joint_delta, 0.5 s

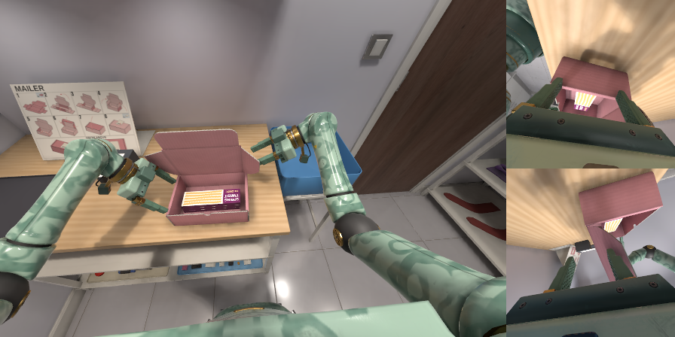R joints 41 2 -6 81 108 -121 -21, 532 -47 153, 1 87 -49, -100 1 1, 59. L joints 33 40 -20 99 116 -118 -21, 453 240 82, -1 -52 -86, 100 0 -1, 100. Torso joints 360. Base. Head -5 49. Camera 134 -7 544, 66 -5 -75, -8 -100 0

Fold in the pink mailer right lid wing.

R497416472496397550496451 L492491498500475505496501 B500500500
